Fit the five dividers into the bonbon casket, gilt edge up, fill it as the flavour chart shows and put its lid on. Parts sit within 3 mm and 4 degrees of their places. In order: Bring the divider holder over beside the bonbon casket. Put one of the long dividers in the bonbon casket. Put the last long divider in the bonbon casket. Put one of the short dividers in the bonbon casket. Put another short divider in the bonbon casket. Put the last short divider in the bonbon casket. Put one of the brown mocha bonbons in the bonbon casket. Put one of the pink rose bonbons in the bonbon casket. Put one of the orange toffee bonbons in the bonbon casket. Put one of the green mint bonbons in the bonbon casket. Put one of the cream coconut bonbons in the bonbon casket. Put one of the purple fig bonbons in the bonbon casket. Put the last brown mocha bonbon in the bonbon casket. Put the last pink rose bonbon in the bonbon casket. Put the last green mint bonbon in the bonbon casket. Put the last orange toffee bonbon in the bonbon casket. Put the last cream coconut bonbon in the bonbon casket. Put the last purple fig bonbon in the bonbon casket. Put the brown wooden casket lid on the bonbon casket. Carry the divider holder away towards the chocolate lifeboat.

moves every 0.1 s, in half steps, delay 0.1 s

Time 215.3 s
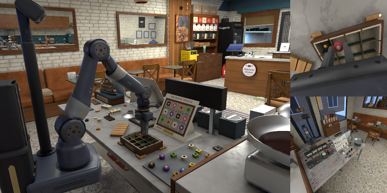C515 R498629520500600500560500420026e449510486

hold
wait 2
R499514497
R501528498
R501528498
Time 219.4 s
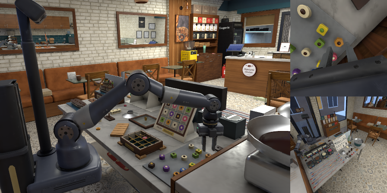C515 R574631470500600500600500503034e494545466

hold
R498512499
R498524499500502500500
R501528498
R501526498
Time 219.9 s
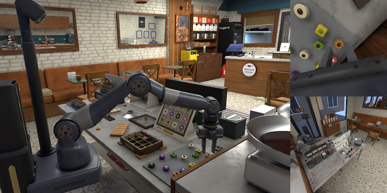C515 R574635470499600500600501502034e495546466

R499516497
R498504499
hold
R498498499501502498497
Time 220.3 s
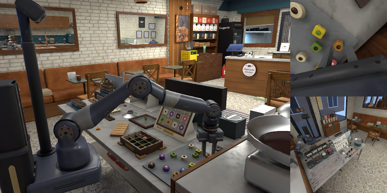C515 R575638469499600500600501502034e496547466

R498498499501502498496
R498498499500500500500
R498498499500500500497
hold
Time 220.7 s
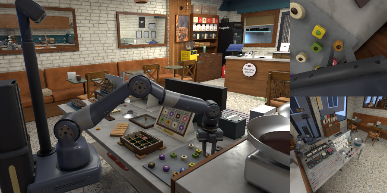C515 R575638469500600500600500501027e495547466

R498498499500500500497
hold
hold
hold
hold
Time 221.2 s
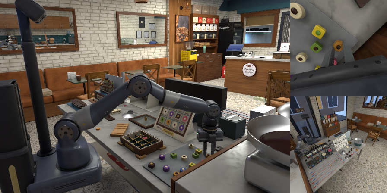C515 R575638469500600500600500501025e496547466

R497484501
R496470500
R489452506500506500500
R478446513500514500500
R461450521500522500500
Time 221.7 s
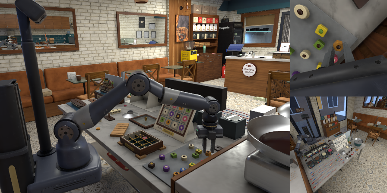C515 R574632470500600500600500499025e494544466

R448462528500530500500
R440476536500536500500
R438486535500538500500
R436492537500538500500
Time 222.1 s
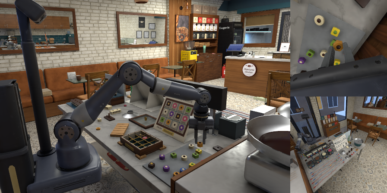C515 R564624476500600500598500478025e485532469

R438496535500538500500
R437498537501536503500
R436498537501536503500
R436498537500538500500
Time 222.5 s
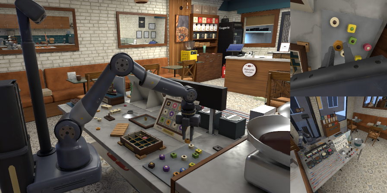C515 R550623484500600500587500451025e476524473

R436498535500538500500
R438498535500538500500
R438500535500538500500
R436500537502538501500
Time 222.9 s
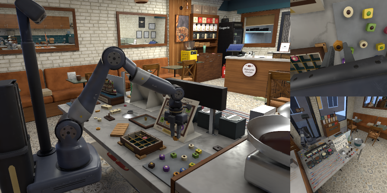C515 R537623492500600499570499429025e467517476

R436500537502538501500
R437498537500538500500
R438500535500536500500
R438502535502536501500
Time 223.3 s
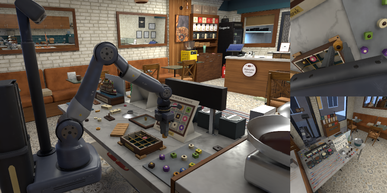C515 R523623500500600499547499412025e459513478

R438506535501538503500
R443512535502534501500
R447518530500530500500
R464520520500520500500
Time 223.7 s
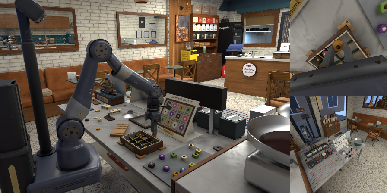C515 R510625508500600500522500402025e452510480

R481520510502510501500
R493514501
R498506499
hold
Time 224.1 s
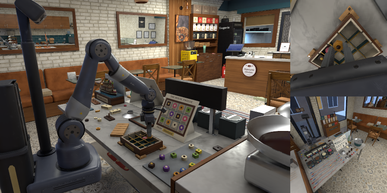C515 R505629511500600500512500401025e451510482

hold
hold
R500514500
R500528500
R501530498
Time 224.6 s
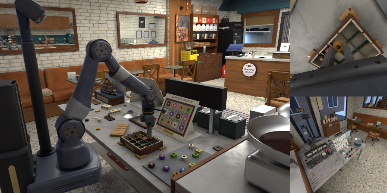C515 R505630511500600500512500401025e452511483

R501522498
R499512497
R498506499500500500503
hold
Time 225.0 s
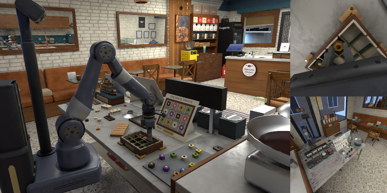C515 R505635511500600500512500401025e455512484

hold
hold
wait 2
R499496497
R499492497
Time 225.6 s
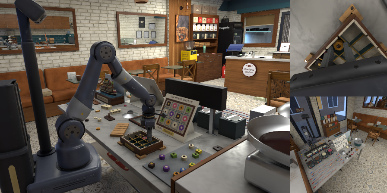C515 R505636511500600500512500401028e456513484

R499484497
R499474497500500500512
R507468488500504500500
R518466473500508500500
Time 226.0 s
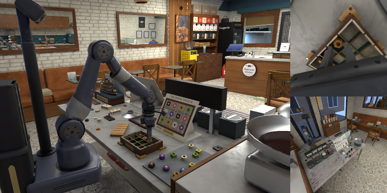C515 R505631511500600500512500401034e453511483

R535474451500516500500
R551482432500526500500
R558492420500530500500
R562496415500532500500
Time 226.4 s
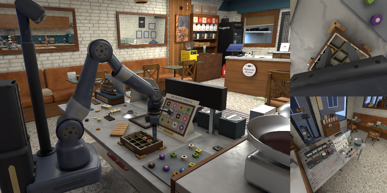C515 R514627499500600500497500400040e454510478

R559500418498532499500
R557504422498530499500
R551510432500528500500
R539514447500524500500
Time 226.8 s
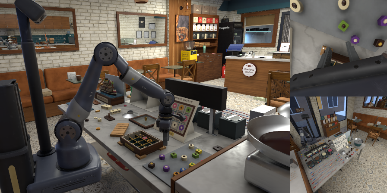C515 R527627482499600500474500403040e461513472

R524516467498516499500
R511516483
R502512494501502498500
R499506497
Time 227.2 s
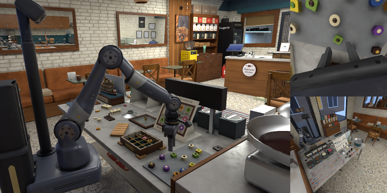C515 R532631476500600500465500406040e467517469

hold
hold
R500512500498506499500
R499524502500512500500
R497528501500510500500
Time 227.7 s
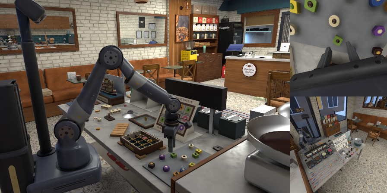C515 R532632475500600500463500407040e468517469

R498526499500506500500
R498516499
R500506500
hold
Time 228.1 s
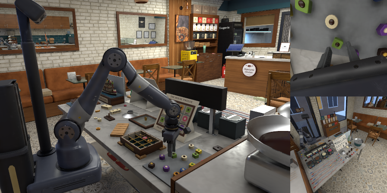C515 R531638476500600500458500409040e471519469

hold
R498498499500500500497
hold
hold
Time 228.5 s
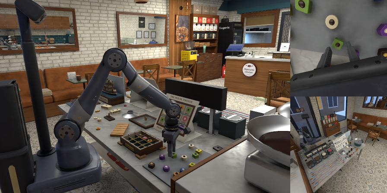C515 R531638476500600500458500409037e471519469

R500500500500500500497
hold
R498498499500500500497
hold
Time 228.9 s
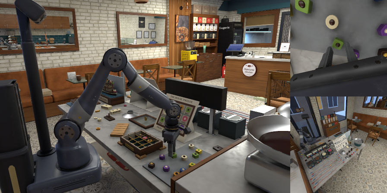C515 R532638476500600500458500409031e471520469

R498500499500500500497
hold
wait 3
R499484497
R497468501
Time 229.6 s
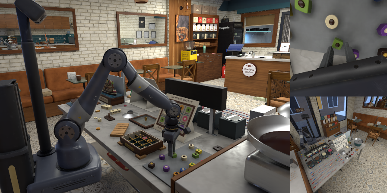C515 R531638476500600500458500409030e471519469

R490448509500496500500
R480438522500490500500
R460444546500484500500
R443462567500480500500
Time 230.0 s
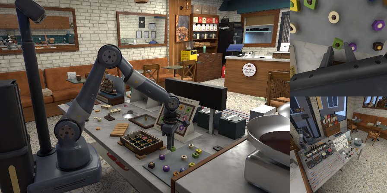C515 R530628478500600500461500408030e464515470

R435482580500478500500
R434498579500478500500
R443510567500480500500
R454518555502482501500
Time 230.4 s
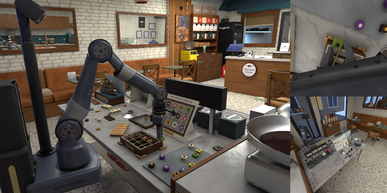C515 R517623494500600499476499403030e454510475

R474524533502488501500
R488524514499494502500
R494514504
R497506501502498501500
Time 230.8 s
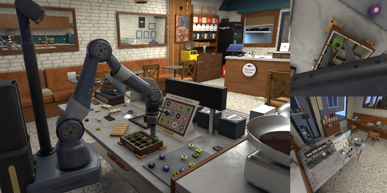C515 R510628502500600499485499401030e453510479

hold
hold
hold
R501514498
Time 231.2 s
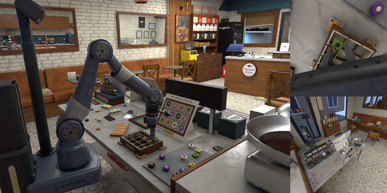C515 R510629502499600500486500401030e454510479

R498530499
R498530499
R500522500
R499512497
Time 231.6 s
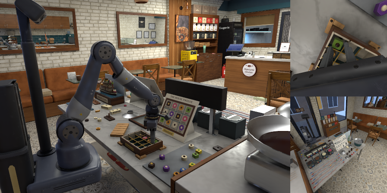C515 R510634502499600500486500401030e457512480

R499504497500500500503
hold
R500500500
hold
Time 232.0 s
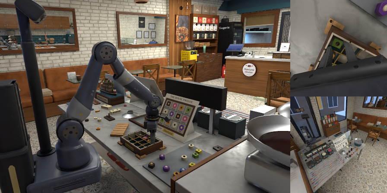C515 R510636502499600500486500401033e458513481

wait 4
R498496499
R496492499
R496482499
R501472496501500498503
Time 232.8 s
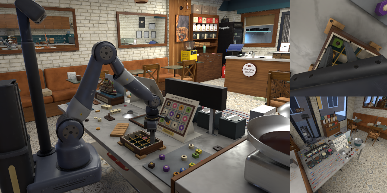C515 R509635502499600500486500401033e457513481

R512468486
R529466471
R553474450
R567486435
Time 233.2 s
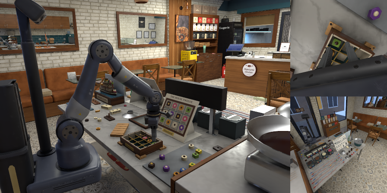C515 R513628499500600500486500401036e455511478

R576494425
R578496424
R578500424
R578504426
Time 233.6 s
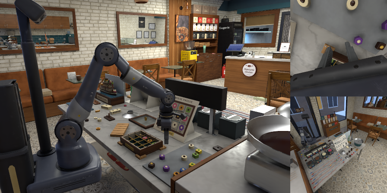C515 R529626484500600500486500401036e463514472

R567508435
R553512448
R535516467
R516518483
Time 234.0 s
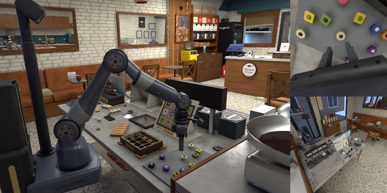C515 R543628470500600500486500401036e473521466

R505512493
R501504498
hold
R497500501
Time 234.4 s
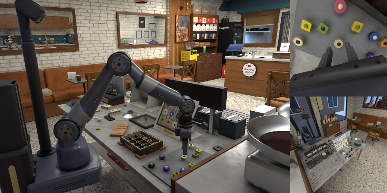C515 R546631468500600500486500401036e476523465

hold
hold
R498512499
R498524499
